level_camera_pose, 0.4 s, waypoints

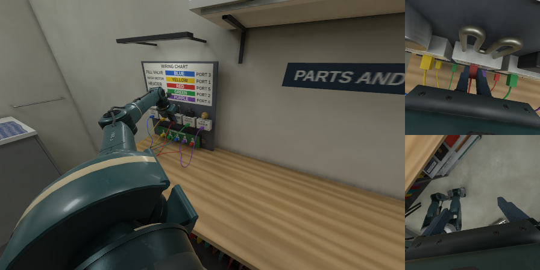R 405 197 -276, 0 100 0, 54 0 -84, 110. L -176 323 769, 23 87 43, 89 0 -46, 17. Base. Head 57 29. Camera 501, 0 48 88, 100 0 0
R601549181500600500554500416110 L456581442523587543589500454017 B500500500 E500500

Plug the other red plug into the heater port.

L456581442523587543588499453034
